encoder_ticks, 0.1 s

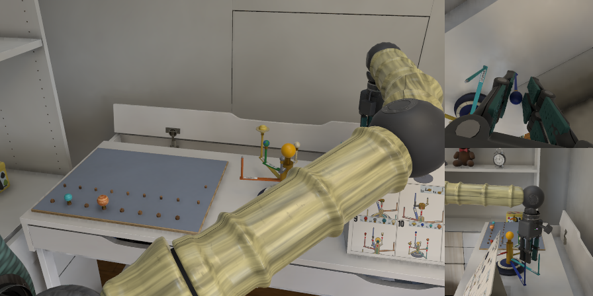R joints 124 55 46 57 -68 -90 44, 814 -726 181, -4 -3 -100, -77 -64 5, 25. Torso joints 475. Camera -195 -419 669, 88 10 -46, 11 -99 0
3455,2676,2570,2695,1271,1025,2552,25,475

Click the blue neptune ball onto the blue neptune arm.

3453,2672,2570,2688,1273,1020,2547,31,475
